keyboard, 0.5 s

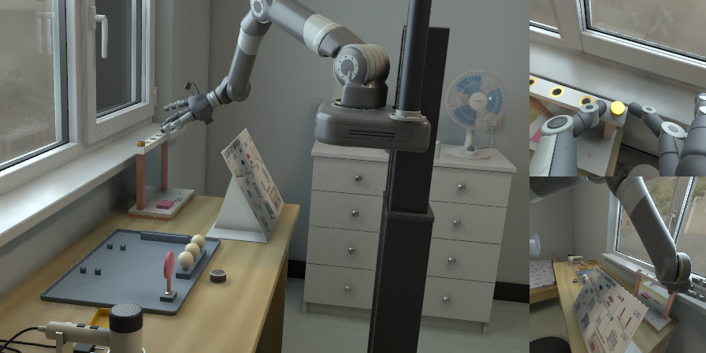R -323 395 2200, -85 52 -4, -11 -11 99, 36, tips 0 -31 176, 30 123 158, 0 28 178, -30 123 159. Base. Camera 653, 1 25 97, 100 -5 0

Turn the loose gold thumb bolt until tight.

> a3 r4 s1 i17 q15 l18 index 0 1 -2 ring 0 1 -1
